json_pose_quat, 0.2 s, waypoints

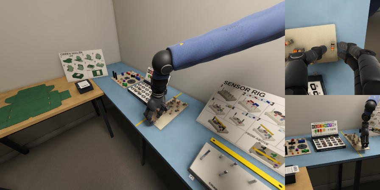R 533 -3 53, -1 0 -100, -65 76 1, 29, tips 0 -27 177, 15 25 178, -15 25 178. Camera 140 10 540, 77 13 -62, 16 -99 0
{"arm": {"position": [0.533, -0.003, 0.053], "rotation": [0.004, 0.344, -0.939, -0.001], "gripper": 0.029, "thumb": [0.000, -0.027, 0.177], "index": [0.015, 0.025, 0.178], "middle": [-0.015, 0.025, 0.178]}}

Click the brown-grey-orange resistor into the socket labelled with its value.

{"arm": {"position": [0.533, -0.004, 0.040], "gripper": 0.021, "thumb": [0.000, -0.022, 0.177], "index": [0.015, 0.019, 0.178], "middle": [-0.015, 0.020, 0.178]}}
